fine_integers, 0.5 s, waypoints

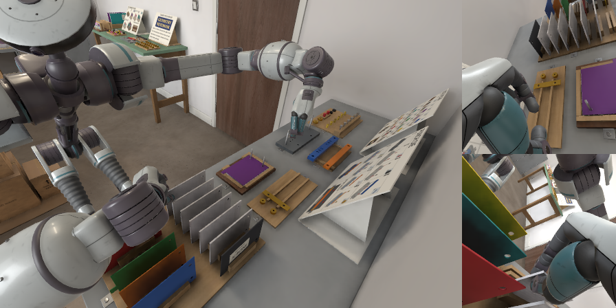R 562 33 96, -5 55 -83, -93 28 25, 0, tips 20 48 152, 27 65 155, 9 54 82. L 713 488 161, 0 0 -100, -38 93 0, 12, tips 24 -35 133, 26 -81 135, 8 -54 93. Base. Camera 948 -196 584, -47 63 -62, 77 64 6
56203,3276,9602,-15655,22778,7310,0,2040,4815,15238,2672,6522,15494,891,5405,8203,71285,48778,16125,-6011,30805,14,1207,2429,-3512,13332,2619,-8105,13543,829,-5413,9260,0,0,0

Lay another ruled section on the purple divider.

56208,3233,12545,-15655,22767,7311,32,2474,6748,14532,2899,4473,14584,891,5505,7937,71314,48775,16128,-6012,30806,15,1194,2436,-3468,13328,2616,-8097,13547,840,-5468,9184,5,19,1
